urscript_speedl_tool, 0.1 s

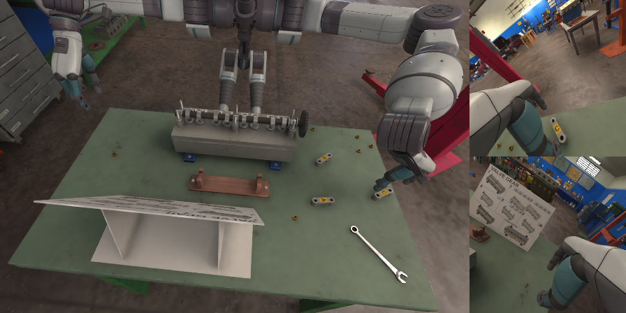R -407 431 543, 1 100 1, -9 1 -100, 33, tips 21 21 153, 22 95 154, 9 54 92. L 497 572 353, 0 100 1, -97 0 -22, 52, tips 21 -8 153, 21 -108 155, 9 -54 93. Base. Camera 651, 2 79 61, 100 -3 0

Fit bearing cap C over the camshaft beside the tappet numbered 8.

speedl(in_tool([0.000, 0.000, 0.000, 0.00, 0.00, 0.00]), a=5) # right
rq_move(186) # right
set_thumb([0.000, 0.000, 0.000]) # right
set_index([0.000, 0.000, 0.000]) # right
set_middle([0.000, 0.000, 0.000]) # right
speedl(in_tool([0.011, -0.004, 0.110, -0.08, 0.04, -0.12]), a=5) # left
rq_move(142) # left
set_thumb([0.000, 0.000, 0.000]) # left
set_index([0.000, 0.000, 0.000]) # left
set_middle([0.000, 0.000, 0.000]) # left
set_base([0.000, 0.000, 0.00])
